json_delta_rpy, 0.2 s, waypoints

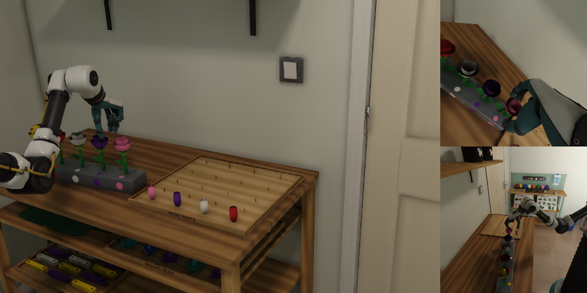R 624 -290 208, 0 0 -100, 99 -16 0, 51, tips 16 14 124, 24 80 126, 6 79 125, -10 41 65, -22 39 59. Base. Camera -713 -872 693, 92 15 -37, 15 -99 -5

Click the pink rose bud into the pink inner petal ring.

{"arm": {"position": {"x": -22.4, "y": -53.8, "z": 0.0}, "rotation": {"roll": 0.1, "pitch": 0.0, "yaw": 7.0}, "thumb": {"thumb_x": -0.1, "thumb_y": 0.2, "thumb_z": 0.0}, "index": {"index_x": 0.0, "index_y": 0.7, "index_z": 0.1}, "middle": {"middle_x": 0.0, "middle_y": -0.1, "middle_z": 0.0}, "ring": {"ring_x": 0.0, "ring_y": 0.0, "ring_z": 0.2}, "little": {"little_x": 0.3, "little_y": 0.0, "little_z": 0.0}}, "base": {"forward": 0.1, "left": -0.7, "turn_left": 0.0}}
